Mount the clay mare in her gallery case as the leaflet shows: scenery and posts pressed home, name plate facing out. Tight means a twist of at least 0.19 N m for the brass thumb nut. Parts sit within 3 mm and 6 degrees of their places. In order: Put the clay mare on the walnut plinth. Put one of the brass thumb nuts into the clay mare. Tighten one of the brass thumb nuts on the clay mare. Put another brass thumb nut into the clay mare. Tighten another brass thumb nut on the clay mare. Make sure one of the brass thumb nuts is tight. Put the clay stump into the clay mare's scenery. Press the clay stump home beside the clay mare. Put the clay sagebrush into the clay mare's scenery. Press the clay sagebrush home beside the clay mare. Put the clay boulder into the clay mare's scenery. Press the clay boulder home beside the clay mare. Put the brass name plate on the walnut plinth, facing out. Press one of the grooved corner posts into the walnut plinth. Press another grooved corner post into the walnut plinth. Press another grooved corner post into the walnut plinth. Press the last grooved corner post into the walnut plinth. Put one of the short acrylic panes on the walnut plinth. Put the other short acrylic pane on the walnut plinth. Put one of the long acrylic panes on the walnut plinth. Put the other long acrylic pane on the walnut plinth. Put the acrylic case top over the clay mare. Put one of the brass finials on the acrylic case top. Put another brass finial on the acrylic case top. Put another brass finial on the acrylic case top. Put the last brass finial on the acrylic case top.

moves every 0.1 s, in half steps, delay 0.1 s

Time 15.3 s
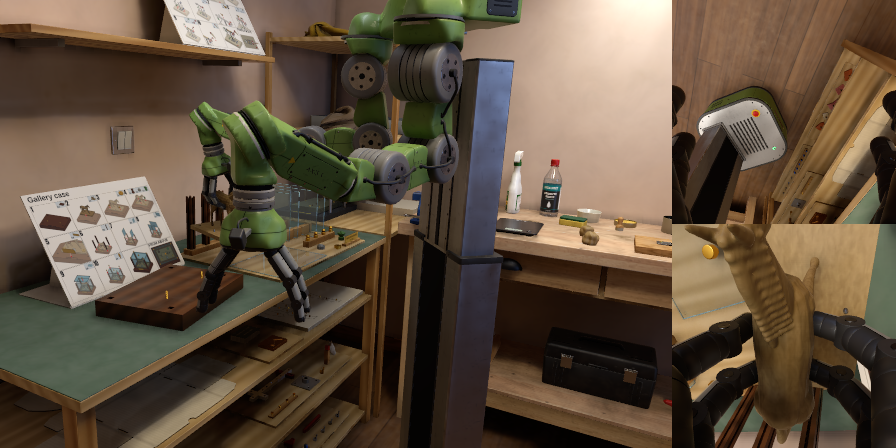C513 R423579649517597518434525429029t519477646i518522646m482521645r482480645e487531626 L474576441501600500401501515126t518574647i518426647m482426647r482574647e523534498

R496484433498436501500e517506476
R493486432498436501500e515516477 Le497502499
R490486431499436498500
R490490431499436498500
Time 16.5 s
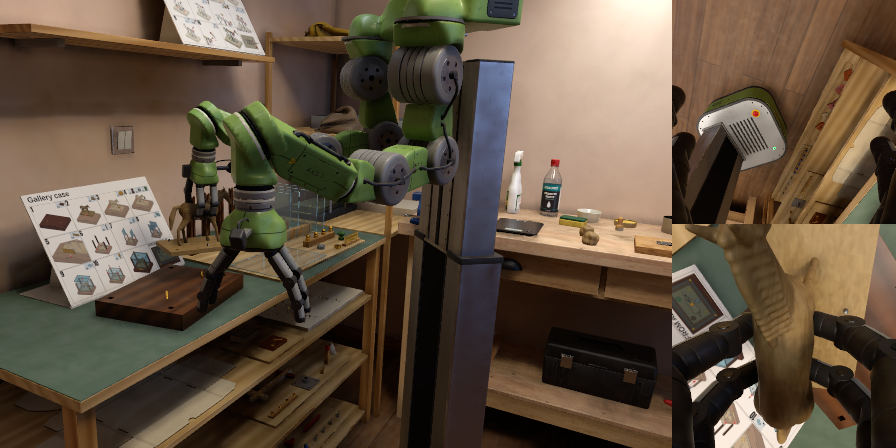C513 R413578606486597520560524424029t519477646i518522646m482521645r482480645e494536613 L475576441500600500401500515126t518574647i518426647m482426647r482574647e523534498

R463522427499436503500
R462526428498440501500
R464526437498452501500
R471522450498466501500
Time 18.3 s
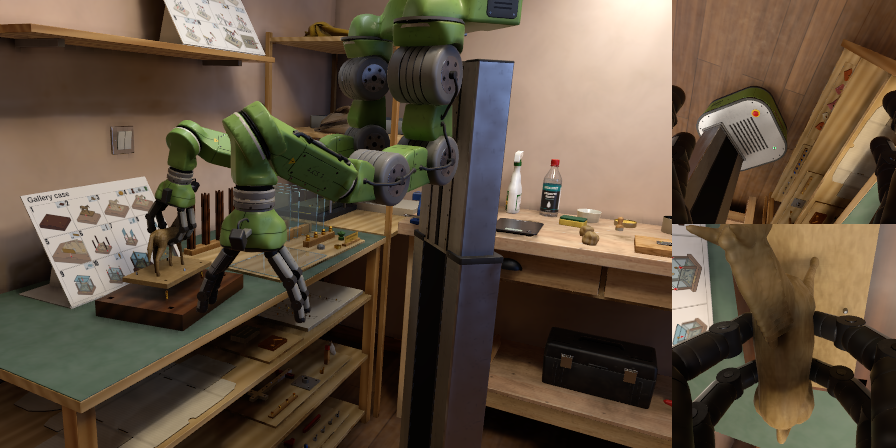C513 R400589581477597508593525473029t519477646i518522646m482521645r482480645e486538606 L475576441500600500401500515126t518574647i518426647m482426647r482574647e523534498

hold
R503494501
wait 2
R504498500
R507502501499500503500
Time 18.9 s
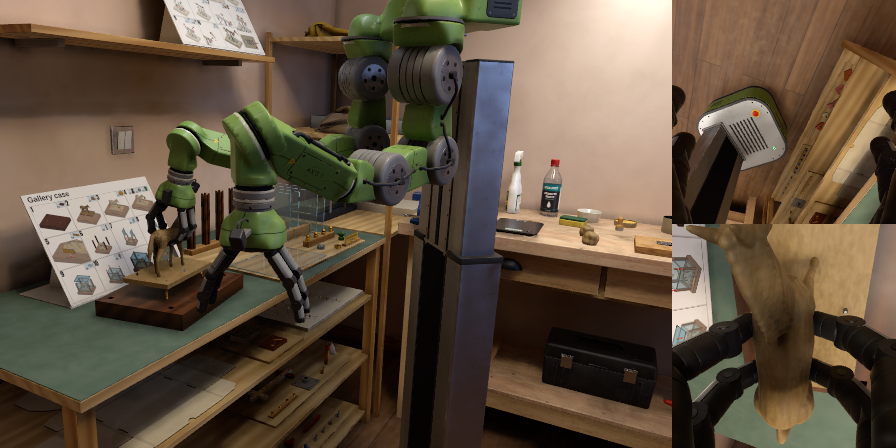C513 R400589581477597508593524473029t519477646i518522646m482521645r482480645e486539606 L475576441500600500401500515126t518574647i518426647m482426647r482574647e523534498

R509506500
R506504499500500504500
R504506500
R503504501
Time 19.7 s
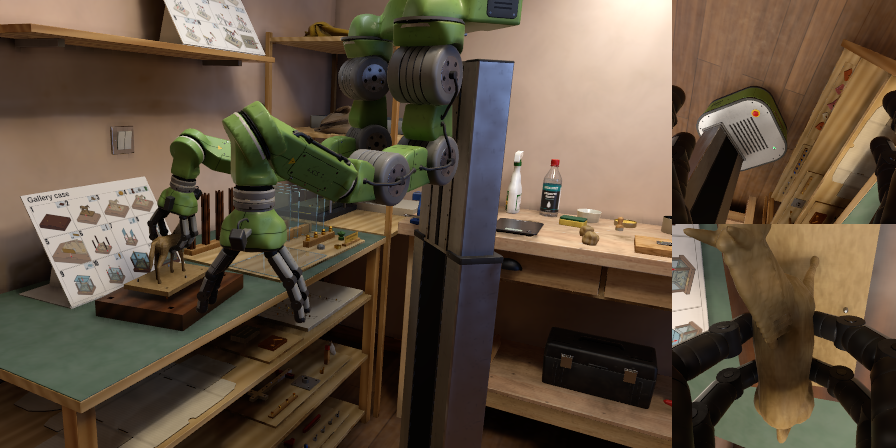C513 R401594581475596508592526473029t519477646i518522646m482521645r482480645e488541606 L475576441500600500401500515126t518574647i518426647m482426647r482574647e523534498

R503504501
R504504503
R504504503
R503508501t500512496i500483494m500486496r500514496
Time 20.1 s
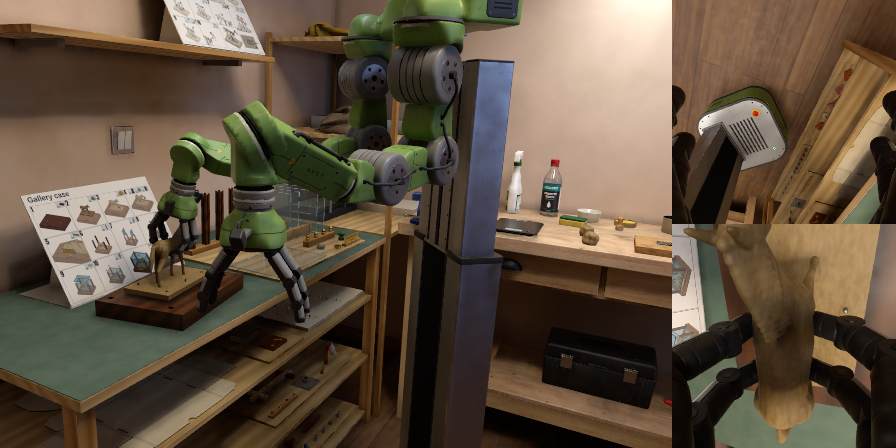C513 R401596581475596508592527473029t519477646i518522646m482521645r482480645e488542606 L475576441500600500401500515126t518574647i518426647m482426647r482574647e523534498

Rt500501500i500498500m500498500r500501500
Rt500499500i500501500m500501500r500499500
Rt500499500i500502500m500502500
Rt500499500i500502500m500502500r500500499
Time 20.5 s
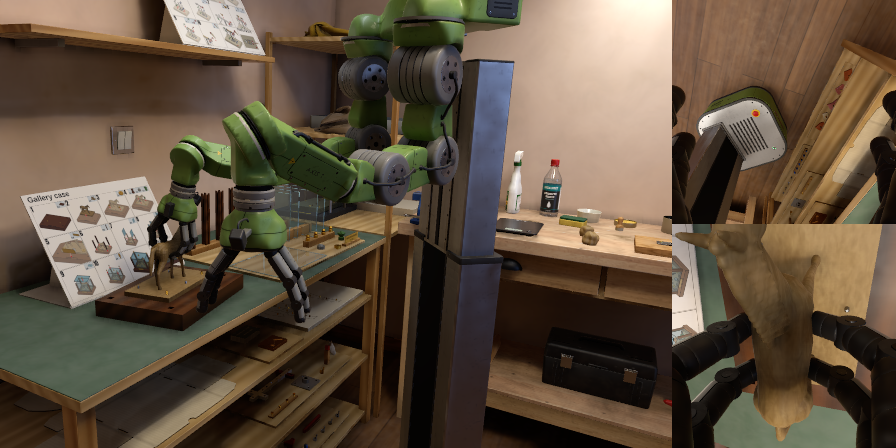C513 R401597581475596508592527473033t519474647i518524646m482522646r482477647e488542606 L475576441500600500401500515126t518574647i518426647m482426647r482574647e523534498

Rt500499500i500502500m500502500r500499499
Rt500492499i500508500m500509500r500491499
Rt500491500i500509501m500510501r500489500
Rt500493500
Rt500498500i500504500r500496500
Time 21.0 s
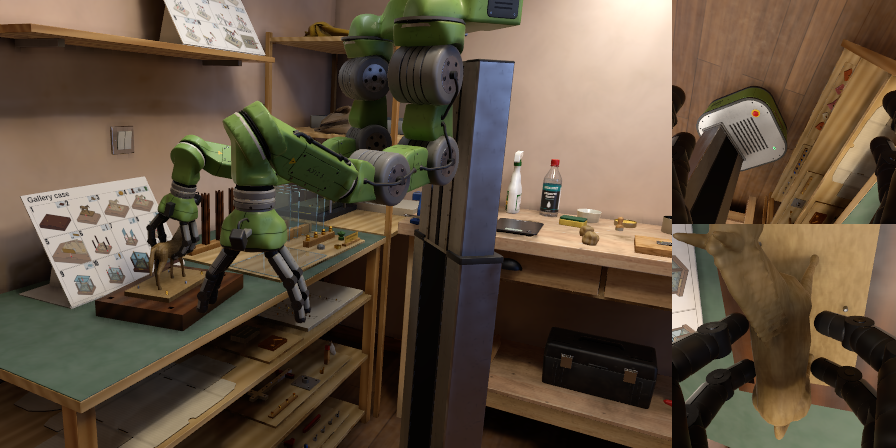C513 R401597581475596508592527472047t519467646i518530646m482529646r482470646e488542606 L475576441500600500401500515126t518574647i518426647m482426647r482574647e523534498

Rt500501500m500502500r500499501
hold
hold
R507480501r500501500
R511462499
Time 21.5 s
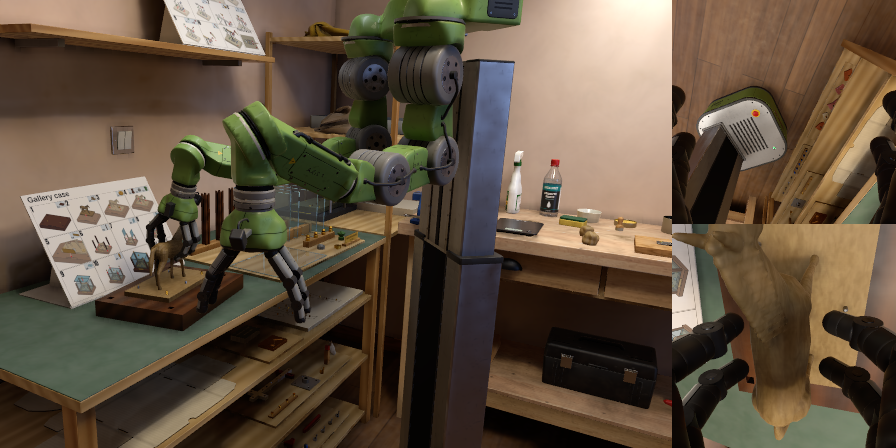C513 R401597581475596508592527472052t519466646i518534646m482534647r482465647e488542606 L475576441500600500401500515126t518574647i518426647m482426647r482574647e523534498

R514448497
R517444498499502498500t500502500i500497500m500497500r500503500
R518436500499506498500t500508500i500492500m500492500r500508500
R521434510501512497500t500503500i500496500m500496500r500504500
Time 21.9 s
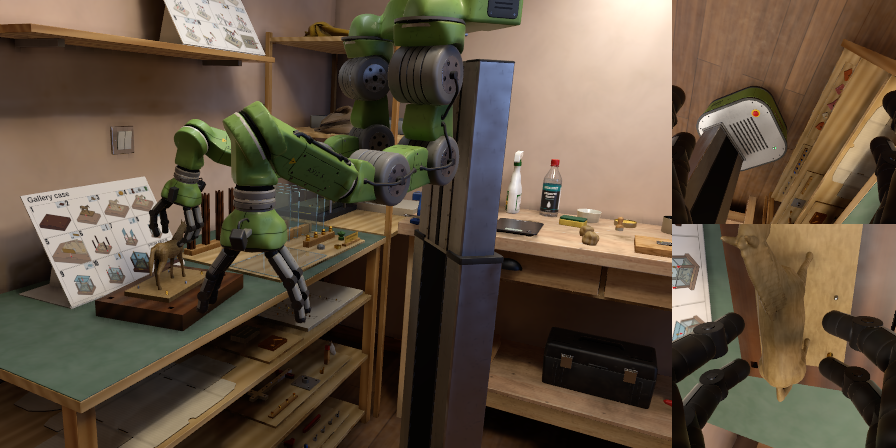C513 R404586580475596507592527472050t519467646i518533646m482533647r482467647e489540606 L475576441500600500401500515126t518574647i518426647m482426647r482574647e523534498

R527436536500520496500t500512498i500483496m500482496r500518496
R531442563497530495500t500503500i500497500m500497500r500503500
R535456588496538493500t500504501i500497501m500497501r500503501
R535472606497542490500t500507499i500490499m500490498r500510498
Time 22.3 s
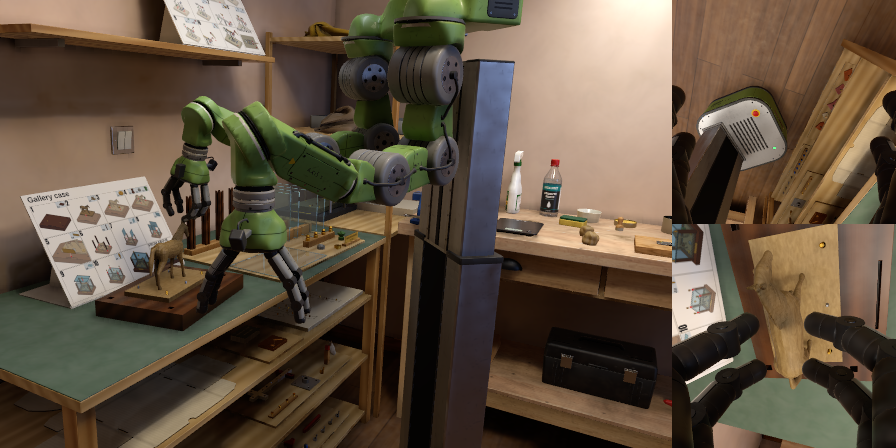C513 R410573591479597511585523453032t519476646i518523646m482523646r482477646e493534610 L475576441500600501401500515126t518574647i518426647m482426647r482574647e523534498

R536486612496546488500t500501501i500500501m500501501r500500501
R535496615494550487500t500499500r500498500
R535502615494554487500
R537508614495556489500m500503500
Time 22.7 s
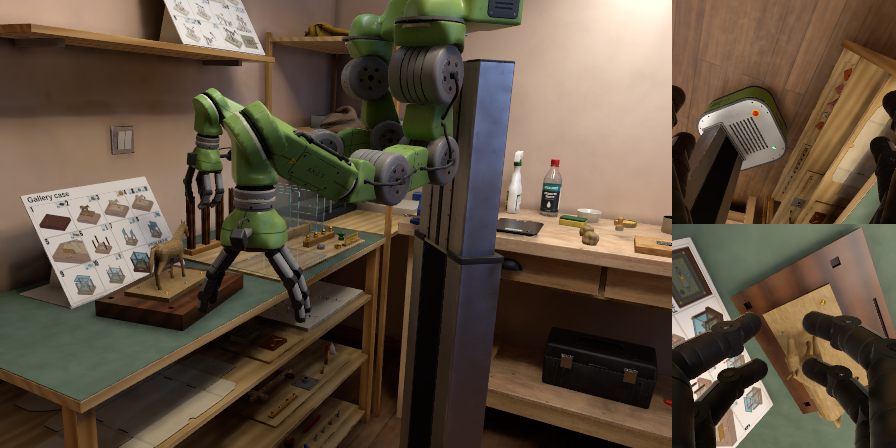C513 R416571611489599511569516430028t519477647i518521646m482522647r482478646e495533615 L475576441500600500401500515126t518574647i518426647m482426647r482574647e523534498

R540512612495558489500r500499500
R542514611493558490500
R546518611494560492500
R550520609495560494500
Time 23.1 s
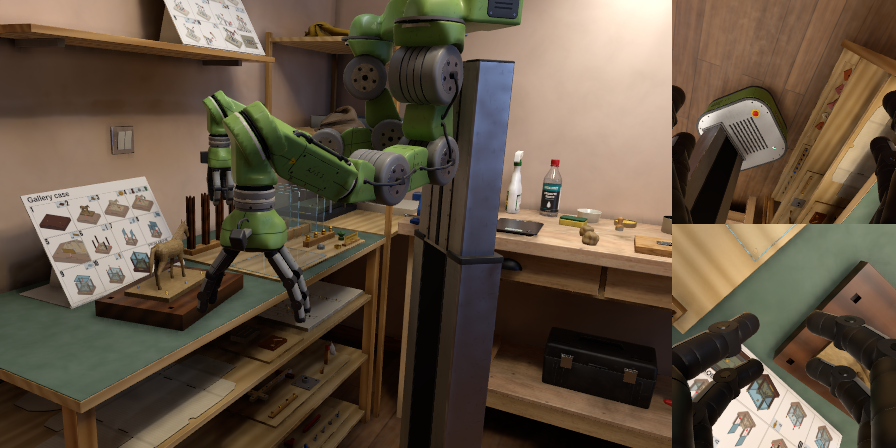C513 R424573634499600508536508407031t519476646i518523647m482523646r482476646e497533622 L475576441500600500401500515126t518574647i518426647m482426647r482574647e523534498

R553524606496560496500
R555526602496560496500
R558528598496560497500
R563530594498560501500
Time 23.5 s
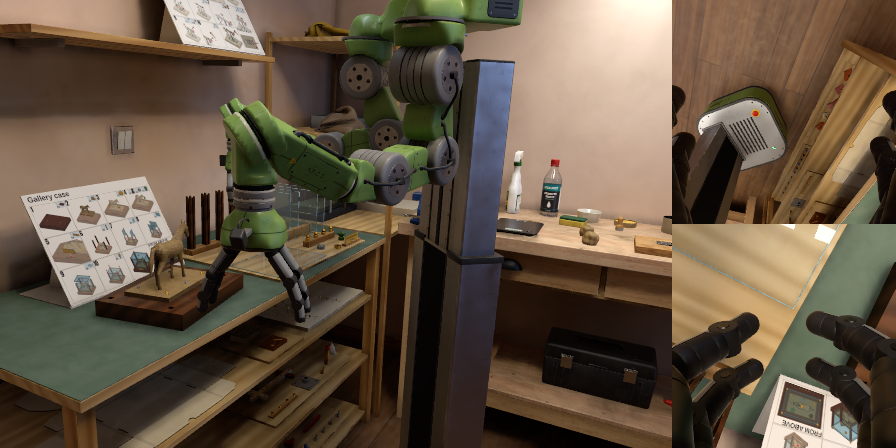C513 R434578655505600503494503400031t519476646i518523647m482524646r482476646e501535627 L475576441500600500401500515126t518574647i518426647m482426647r482574647e523534498

R567534590501558502500
R571536585501556502500
R576540581503554501500
R579540577504552503500
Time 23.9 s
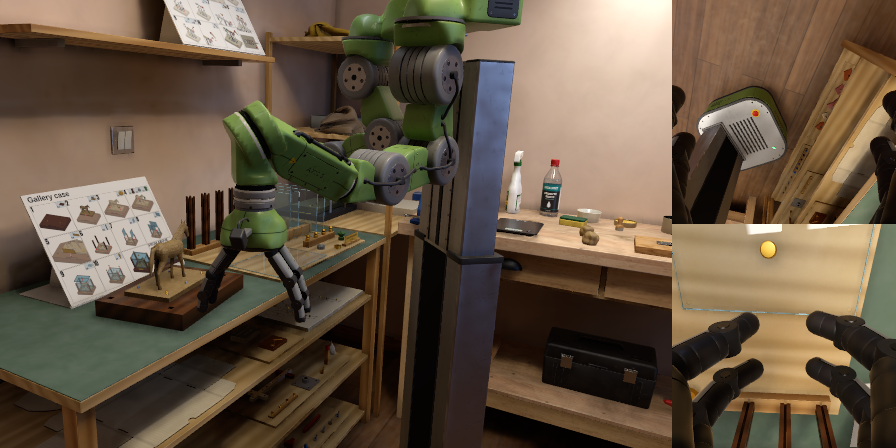C513 R450587676504600500449502414031t519476646i518523647m482524646r482476646e507543631 L475576441500600500401500515126t518574647i518426647m482426647r482574647e523534498

R582542571504548503500
R587544566502546504500
R589546558501542502500e527520496
R590546556501538502500
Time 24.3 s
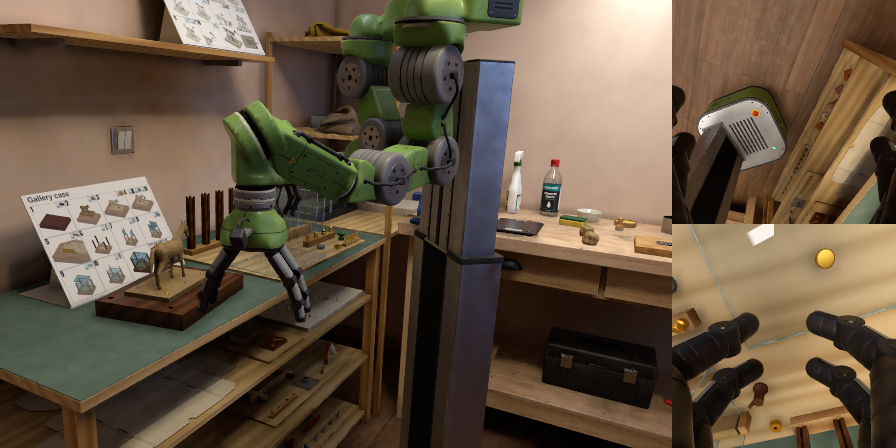C513 R467596690501600499424500435031t519476646i518523647m482524646r482476646e513549631 L475576441500600500401500515126t518574647i518426647m482426647r482574647e523534498

R594546549501530502500
R595548547503520501500
R597548543502510499500
R597548539
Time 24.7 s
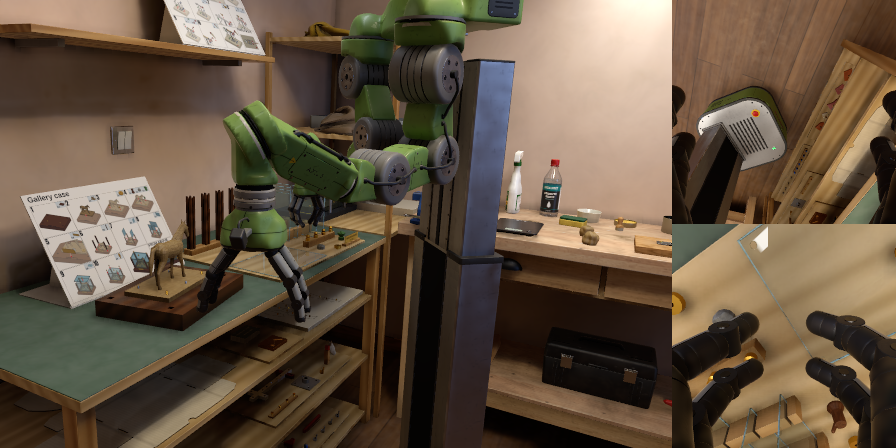C513 R486606700499600499414499449031t519476646i518523647m482524646r482476646e517553631 L475576441500600500401500515126t518574647i518426647m482426647r482574647e523534498

R597548537
R592546532
R580538525
R563530520
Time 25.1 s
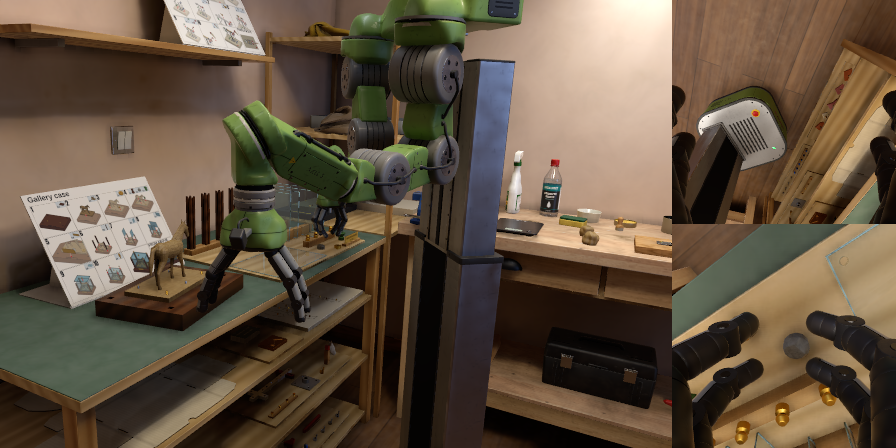C513 R504615707499600499414499449031t519476646i518523647m482524646r482476646e519556632 L475576441500600500401500515126t518574647i518426647m482426647r482574647e523534498

R542520513
R527512509
R514506502
hold
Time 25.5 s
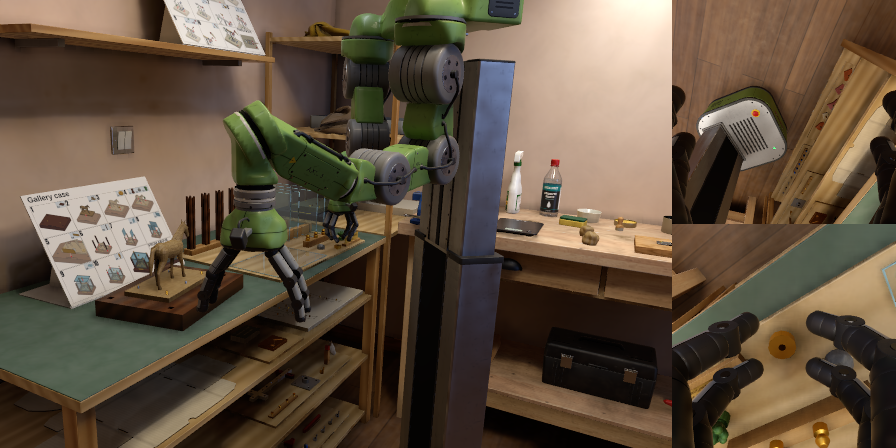C513 R511619709500600499414500449031t519476646i518523647m482524646r482476646e520556633 L475576441500600500401500515126t518574647i518426647m482426647r482574647e523534498

hold
hold
R501500502
hold
R501508502
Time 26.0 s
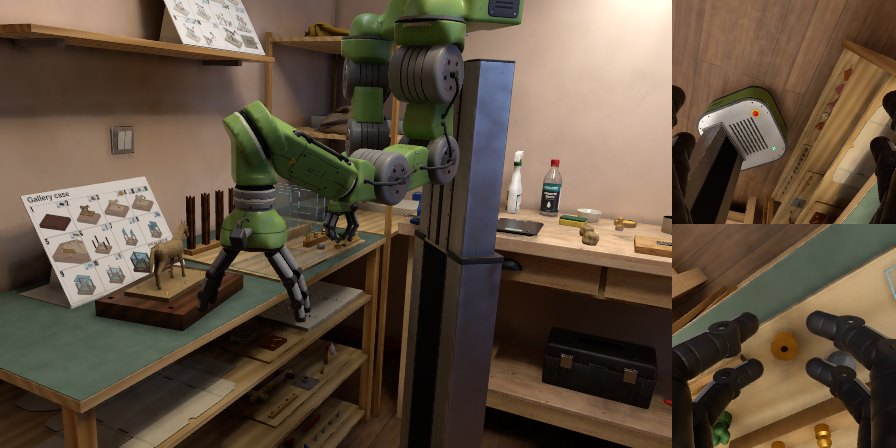C513 R511619709500600500414500449031t519476646i518523647m482524646r482476646e520556633 L475576441500600500401500515126t518574647i518426647m482426647r482574647e523534498

R501524502
R501536502501498502500
R503536501
R502526499
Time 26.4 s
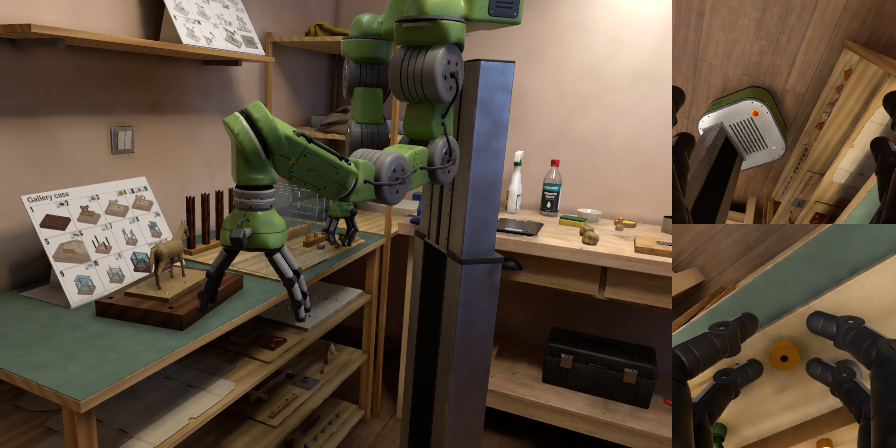C513 R511624710500600500415500448031t519476646i518523647m482524646r482476646e520558634 L475576441500600500401500515126t518574647i518426647m482426647r482574647e523534498

R502512499
hold
hold
Rt500505500i500495500m500496500r500505500
hold
